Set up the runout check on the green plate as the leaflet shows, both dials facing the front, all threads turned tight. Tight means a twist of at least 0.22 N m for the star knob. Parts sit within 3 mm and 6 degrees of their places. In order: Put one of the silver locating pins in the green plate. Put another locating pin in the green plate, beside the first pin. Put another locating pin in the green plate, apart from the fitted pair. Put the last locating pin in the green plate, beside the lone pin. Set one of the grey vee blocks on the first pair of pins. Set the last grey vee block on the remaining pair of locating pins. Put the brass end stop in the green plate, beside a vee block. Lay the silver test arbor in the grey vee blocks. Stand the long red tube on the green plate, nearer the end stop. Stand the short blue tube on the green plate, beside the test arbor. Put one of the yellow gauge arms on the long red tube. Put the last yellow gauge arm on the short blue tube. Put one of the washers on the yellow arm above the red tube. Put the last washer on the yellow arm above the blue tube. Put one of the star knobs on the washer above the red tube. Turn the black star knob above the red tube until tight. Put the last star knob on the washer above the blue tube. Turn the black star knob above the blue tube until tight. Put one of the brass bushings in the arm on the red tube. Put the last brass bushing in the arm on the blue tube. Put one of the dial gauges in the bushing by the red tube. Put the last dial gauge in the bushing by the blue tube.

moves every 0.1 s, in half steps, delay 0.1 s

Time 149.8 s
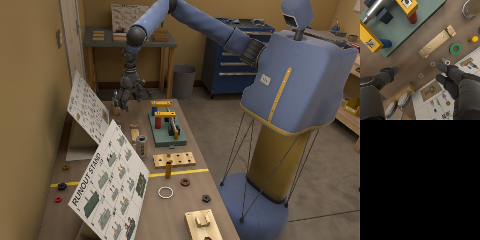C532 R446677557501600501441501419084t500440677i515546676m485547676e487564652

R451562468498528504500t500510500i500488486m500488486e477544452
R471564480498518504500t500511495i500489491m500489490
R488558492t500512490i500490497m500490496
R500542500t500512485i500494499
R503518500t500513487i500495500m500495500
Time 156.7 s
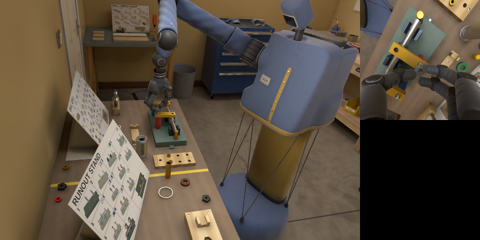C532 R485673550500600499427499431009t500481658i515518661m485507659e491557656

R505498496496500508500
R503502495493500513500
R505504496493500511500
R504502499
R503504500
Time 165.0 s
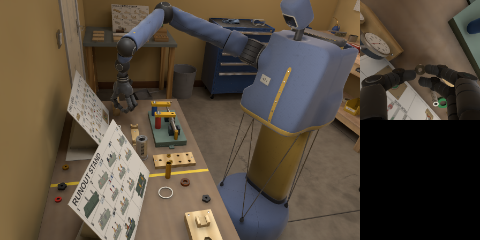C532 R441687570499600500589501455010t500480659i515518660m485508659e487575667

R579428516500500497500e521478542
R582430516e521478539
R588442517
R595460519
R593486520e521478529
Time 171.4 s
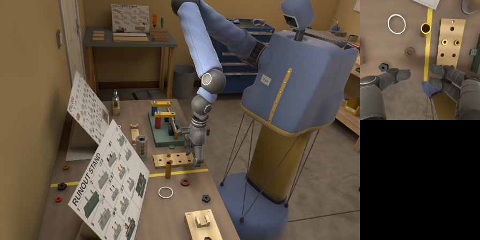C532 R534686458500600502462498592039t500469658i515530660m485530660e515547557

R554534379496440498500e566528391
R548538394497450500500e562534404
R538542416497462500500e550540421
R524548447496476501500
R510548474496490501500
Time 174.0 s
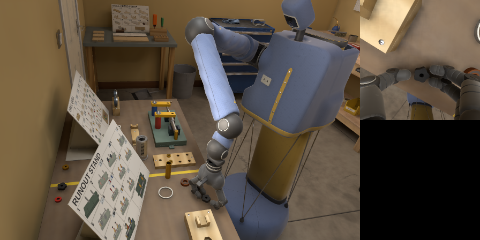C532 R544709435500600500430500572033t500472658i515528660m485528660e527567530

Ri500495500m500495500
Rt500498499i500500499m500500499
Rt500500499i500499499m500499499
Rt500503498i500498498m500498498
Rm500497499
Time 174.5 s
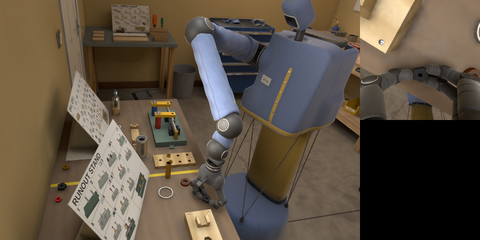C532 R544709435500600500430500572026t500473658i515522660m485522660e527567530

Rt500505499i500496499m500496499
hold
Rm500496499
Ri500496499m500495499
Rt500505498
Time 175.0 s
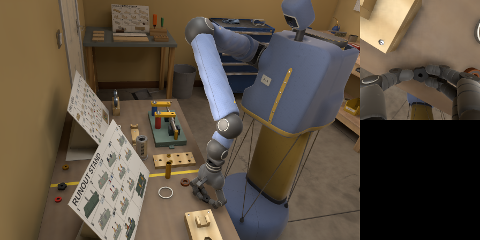C532 R544709435500600500430500572024t500474658i515521660m485521660e527567530

hold
hold
hold
R504496502
hold
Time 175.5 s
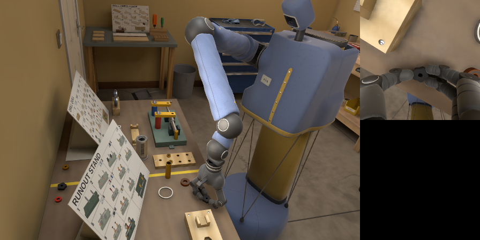C532 R544709435500600500430500572024t500475658i515521660m485521661e527567530

R503498500
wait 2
R503476500
R501452504
R494430518500498500500
R483422537500496500500
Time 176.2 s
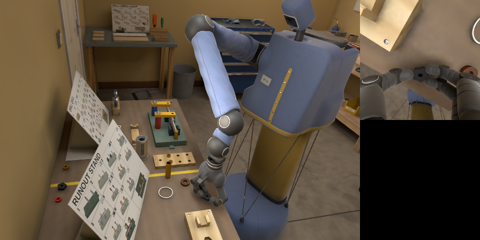C532 R544700437500600500430500571024t500475658i515521660m485521661e526561534

R467420565500492500500
R457428591500488500500
R448444608502484499500
R445460616502482499500e456452602
R442468619502480499500e459456605
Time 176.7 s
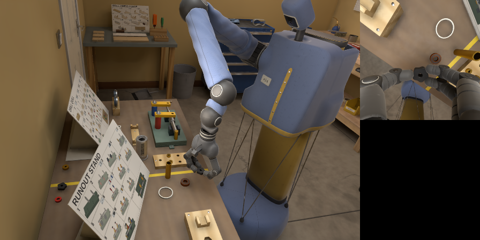C532 R532684461500600499422500562024t500475658i515521660m485521661e516544559

R443468618502478499500e463460607
R444468619502478499500e468464608
R444468619503478500500
R445468616503478500500
R443468618503478500500
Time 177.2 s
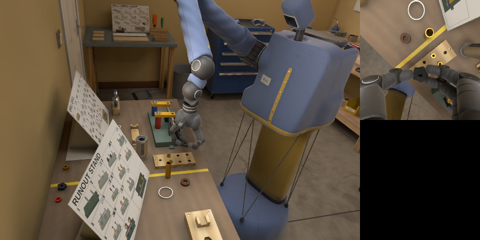C532 R516676493499600498411500545024t500475658i515521660m485521661e508533590

R444468619503478500500e489474614
R444468619502478499500e496474613
R445468616502480499500
R445468616503480500500
R445472616503480500500
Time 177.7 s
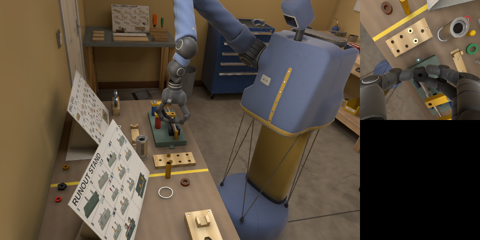C532 R502668522500600498404501528024t500475658i515521660m485521661e506527624

R447478612503482500500
R451492598503486500500e482534599
R463510578503490500500e459572589
R476530547503494500500e451584557
R489540522e458572521
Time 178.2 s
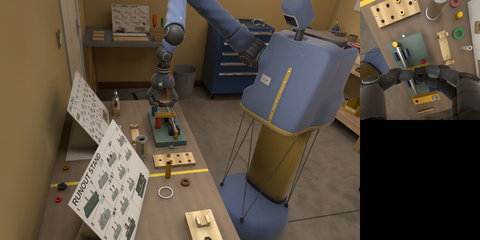C532 R489667548500600498401501515024t500475658i515521660m485521661e500538650

R500528503e474542503
R504508499
hold
hold
R497502500501500502500e490516498
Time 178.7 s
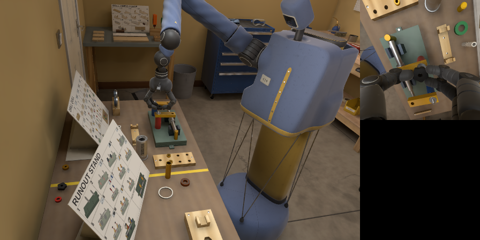C532 R488672549500600499401500515024t500475658i515521660m485521661e497543651

R495508497m500495497e485526497
R496508495e484528500
R500504497e487526503
R504504499e490520503
R506506501e492516499
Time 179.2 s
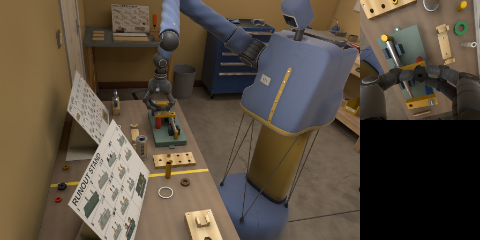C532 R487674549500600499401500515024t500475658i515521660m485521660e494548651

R503510500
R503512500
R503510500
hold
hold
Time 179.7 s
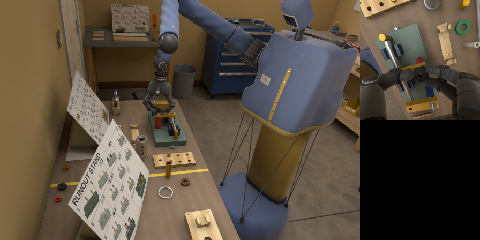C532 R487677549500600499401500515024t500475658i515521660m485521660e493550650

R504498499500540500500i500495498m500495498
R504498499500582500500t500506498i500494498m500494498e493516501
R504498499500598500500
R504498499501600502500
R504498499500600503500e491520505
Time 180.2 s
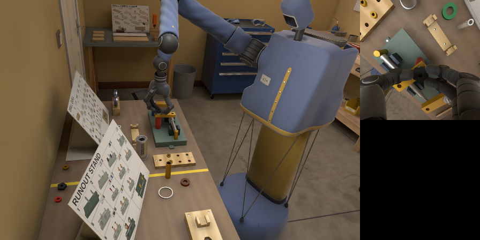C532 R487677549500600500424500565023t500475658i515521660m485521660e492553651

R504498499498598501500
R504498499498598501500e492518506
R504498499500600500500
R506498498500600500500
R503498497498598501500e494518502
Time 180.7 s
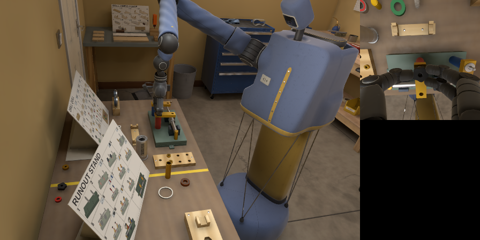C532 R487677548500600500507500600023t500475658i515521660m485520660e490558652

R503498497500598503500
R503498497501600502500
R503498497500598500500e493516503
R503498497498598501500
R503498497500598503500e494516502
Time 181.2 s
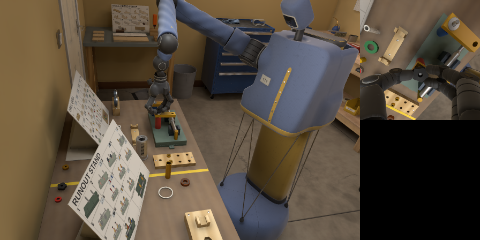C532 R487677548500600500583500555023t500475658i515521660m485520660e489561653

R503498497500598500500
R503498497500598500500e494516502
R502498499498600501500
R503498497500598503500e494514502
R503498497500598500500
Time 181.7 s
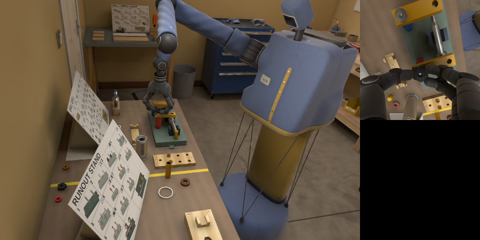C532 R486677548499600500591500459023t500474658i515520660m485520660e488564653

R503496497500598500500e494514502
R502498499498598501500
R503498500500598503500e495514504
R503496500500598500500t500508497
R502496499500596500500e495516504
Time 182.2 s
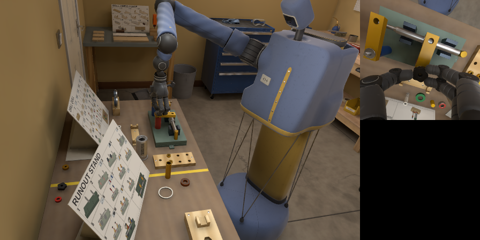C532 R486677549499600500531500405023t500474659i515520660m485520660e486567654

R503498500498596501500
R504498499498594501500e500504503
R503498500500590500500e507478497
R504496499500590500500e506482498
R504496499498592501500
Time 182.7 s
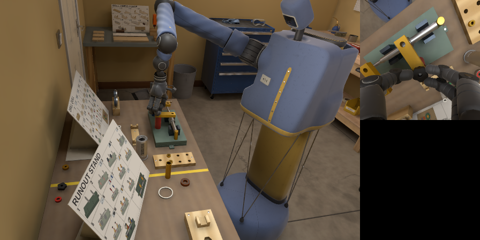C532 R486677549500600500447500415023t500474659i515520660m485520660e487566654

R503498500498590501500e497514505
R504498499500562500500
R504496499
hold
hold
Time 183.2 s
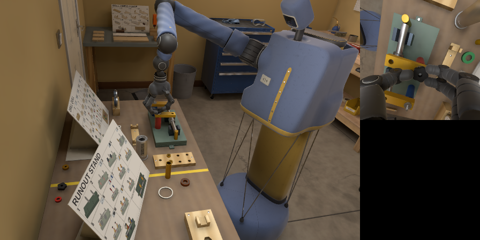C532 R487677549500600500411500455023t500475659i515521660m485520660e487567654

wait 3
R504496499
hold
hold
R504496499500498500500t500504498i500496499m500496499e502496499
R504498499500490500500t500501500i500499500m500499500e506482498
R504498499501476502500t500499500i500501500m500501500e509472495
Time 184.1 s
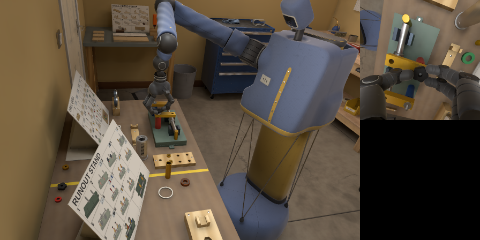C532 R487677549500600500414500450024t500474659i515522661m485521660e487565654

R504498499501458502500t500497500i500502500m500503500
R503498497500434500500t500496500i500503500m500504500e504490499
R500498500502414499500t500494499i500507499m500507499
R500496500500406500500t500497500m500507499e504490499
R502496499500406500500m500504500
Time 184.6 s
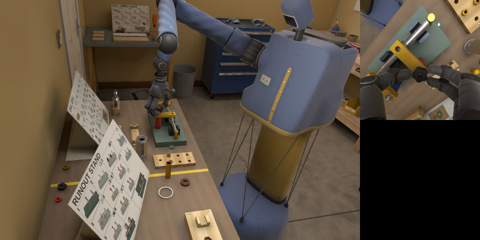C532 R486677548500600500459500409037t500469658i515528660m485528660e489560653

R503496500500404500500e504490499
R503498497502404499500
R503496497502406499500e503490495
R502496499500408500500
R502496499500408500500
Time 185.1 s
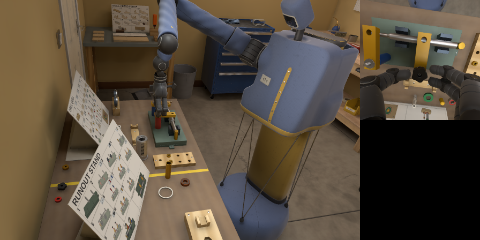C532 R486677548500600500545500411038t500469659i515529660m485530660e490557652

R504498499500408500500
R504498499500406500500
R504498499502404499500
R503498497502404499500e503490495
R503496497500406500500
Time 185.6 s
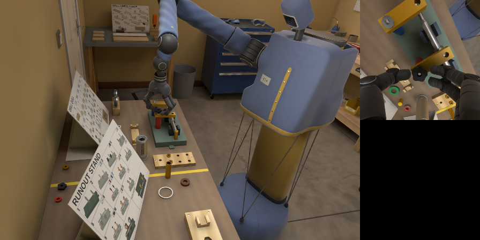C532 R487677548500600500598500479038t500469659i515529660m485530660e491555651

R504496499500406500500
R504496502500406500500e505490496
R503498500500404500500
R504496499500404500500e506486495
R504498499501406502500
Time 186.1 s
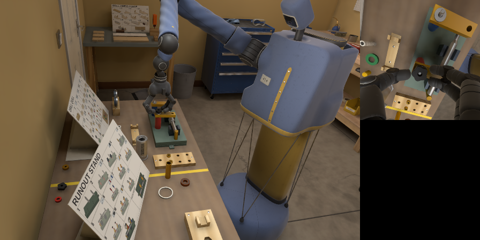C532 R487677548500600500572500570038t500469659i515529660m485530660e493551650

R504496499500406500500e507486497
R503496500500404500500
R503496503500404500500e507486497
R504496502500406500500
R504496499500406500500
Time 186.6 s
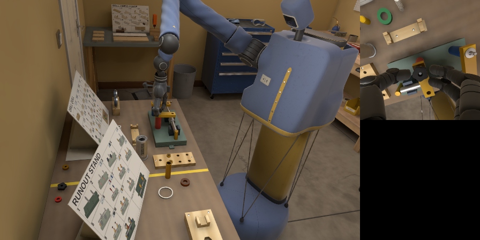C532 R487677548500600500499500600038t500469659i515529660m485530660e495546648

R503498500502404499500e505488493
R503498500502404499500
R503496500500406500500e509484495
R504496502500406500500t500502500i500498500m500498500
R503496503500404500500
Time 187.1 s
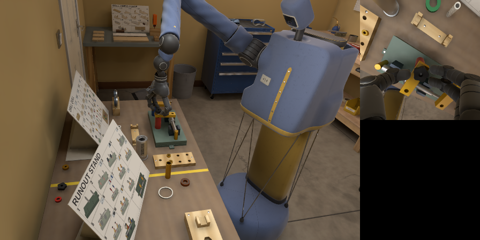C532 R487677548500600500421500562037t500469659i515529660m485529660e498541646

R501498502500412500500e508486494
R502498499500446500500
R503496497500480500500
hold
Rt500503500i500496500m500496500
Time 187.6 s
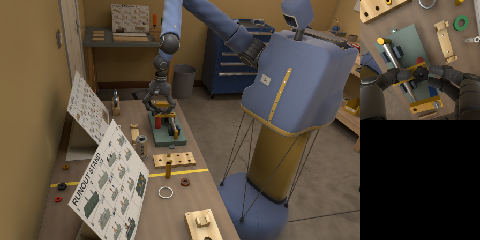C532 R487677548500600500403500523034t500471659i515528660m485528660e499539645

Rt500504500i500495500m500495500
Rt500504500i500495500m500495500
Rt500503500i500499500m500496500
Rt500499499i500499499m500500499
Rt500501498i500497499m500498499
R503498500500506500500t500503497i500495498m500497498e492514506
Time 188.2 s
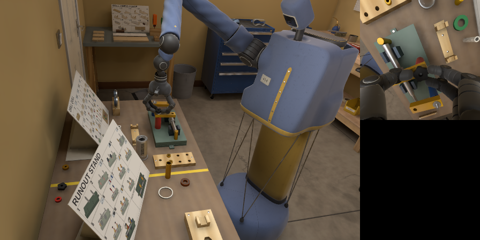C532 R487677549500600500403500524027t500474658i515524660m485523660e499539646

R504498499500540500500t500502499i500497499m500498499e468560523
R504496499500576500500t500503499i500496498m500498499e458582531
R503498500500594500500m500497499
R506498498501598502500t500504499i500496498
R505496496501598502500i500496498m500497498
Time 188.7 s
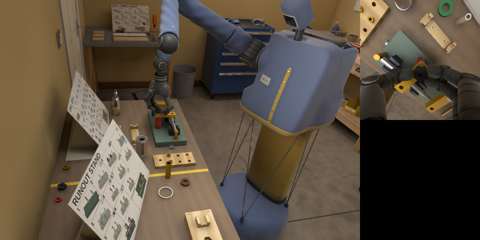C532 R487677549500600500431500572025t500475658i515522659m485521659e493551650

R503496497500596503500e491520505
R504498499498596501500t500506498i500493498m500495498
R504496499498598501500e494516502
R504496499500598500500
R504496499501596502500
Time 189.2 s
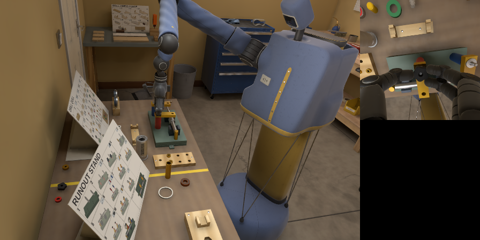C532 R487677548500600500524500597023t500475658i515522660m485520659e491556651

R504496499500596500500e493516503
R504496499498594501500e498504501
R504496499500590503500e500500500
R504496499501590502500
R504496499500594500500e494514502
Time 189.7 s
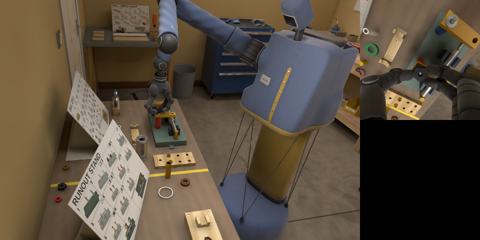C532 R487677548499600500585501552023t500475658i515521660m485520659e490557651

R504496499498598501500
R504496499498598501500e494516505
R504496499500596500500
R504496499500596500500e494516502
R504496499498596501500
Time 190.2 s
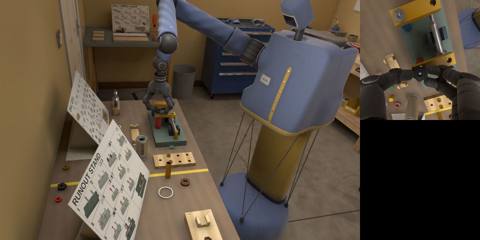C532 R486677548500600500594500465023t500474658i515521660m485520659e489561652

R504496499498596501500e495516504
R504496499500596500500
R506496501500598500500e494516502
R506496501498598501500
R506496498498596501500e495516504
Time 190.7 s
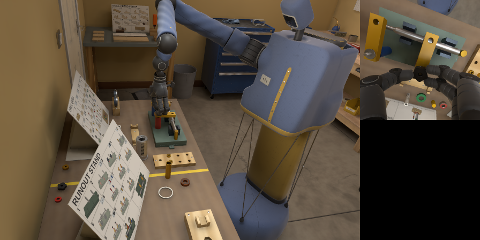C532 R486677549500600500529500404023t500475658i515521660m485520659e487564654

R507496499500596500500
R507496499500598500500e495516504
R506496498500598503500
R506496498500596503500e495514504
R506496498498596501500
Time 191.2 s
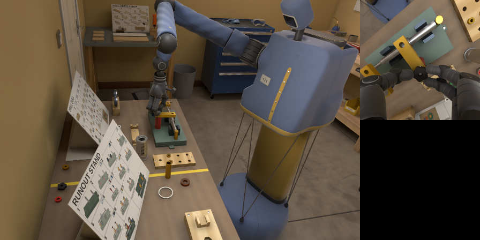C532 R486677549500600500435500424023t500475658i515521660m485520659e486568654

R506496498498590501500e497510503
R506496498500556500500
R506496498500520500500
hold
hold
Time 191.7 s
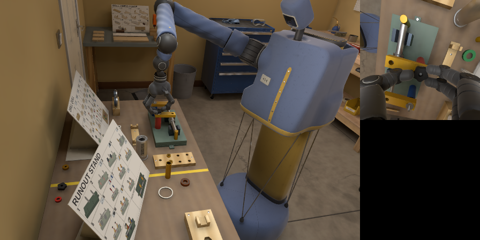C532 R487677549500600500409500459023t500476658i515522660m485521659e486569655

R503498497501494502500t500504498i500495498m500496498e502494496
R503498497501488502500t500501499i500498499m500499499e506482495
R505498496500474500500t500499500i500501500m500501500e509474495
R503498497500456500500t500498500i500502500m500503500
R503498497500434500500t500497500i500503500m500504500e504488499
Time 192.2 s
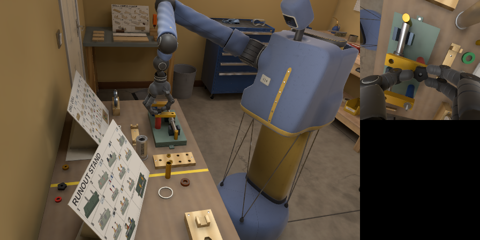C532 R487677549500600500415500447026t500474658i515523660m485522659e488564653

R502498499500414500500t500496500i500504500m500504500
R502496499500406500500t500494501i500505500m500507500e504490499
R502496499502406499500t500496501m500505501
R502496499500406500500t500499501e503492497
R502496499500404500500t500501500
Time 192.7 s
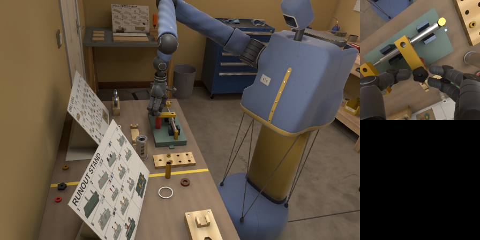C532 R487677548500600500480500402039t500468659i515529660m485529660e489561653

R502496499500404500500e505488496
R503498497500402500500
R503496497500402500500e505488493
R504498499501406502500
R503496497501410502500e497506500
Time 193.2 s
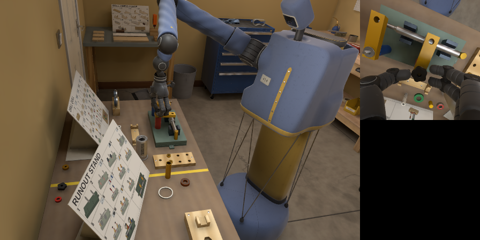C532 R486677548500600500565500424038t500469659i515529660m485530660e490557651

R504498499502408499500
R503498500502406499500e502498499
R503496500500402500500
R504496499500402500500e505488496
R504496499502402499500
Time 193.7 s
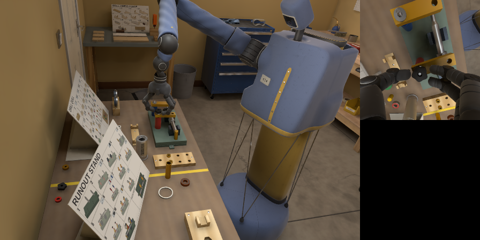C532 R487677548500600500600500503038t500469659i515529660m485530660e491555651

R504496499500402500500e505488496
R504498499500402500500
R504496499500402500500e506488498
R504496499500404500500
R504496502500404500500e507488499
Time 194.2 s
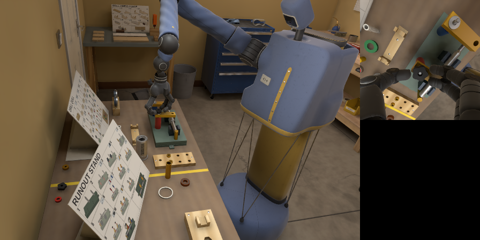C532 R487677548500600500558500581038t500469659i515529660m485530660e493551650

R504498502500402500500
R503498500500402500500e506486495
R501498502502402499500
R503496500500402500500
R504496502500402500500e507488497
